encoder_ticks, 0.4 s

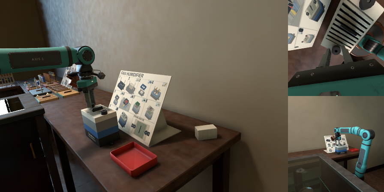R joints -14 -16 109 0 87 -124, 479 102 154, 0 0 -100, -68 -74 0, 35. Camera 250 -765 407, 50 82 -27, 84 -54 -10
1891,1866,3291,2046,3035,642,35

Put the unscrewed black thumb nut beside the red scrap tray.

1893,1865,3291,2052,3034,1304,35
